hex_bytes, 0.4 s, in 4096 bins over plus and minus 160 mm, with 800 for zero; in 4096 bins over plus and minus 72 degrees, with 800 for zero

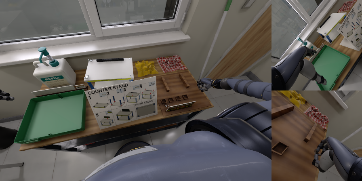R 511 676 460, 1 100 0, -19 0 98, 2, tips 18 34 106, 19 57 108, 7 45 63, -10 42 56, -22 42 51. L -512 354 138, 0 100 0, -18 0 -98, 96, tips 15 12 123, 21 -104 125, 4 -106 125, -13 -107 121, -28 -104 102. Base. Head -20 57. Camera 737, 0 84 55, 100 0 0

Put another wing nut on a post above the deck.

9368A570F800804840FFF800800800800800800800800800800800800800800800800800800800800800017800800800800800800800800800800800800800800800800800800800800
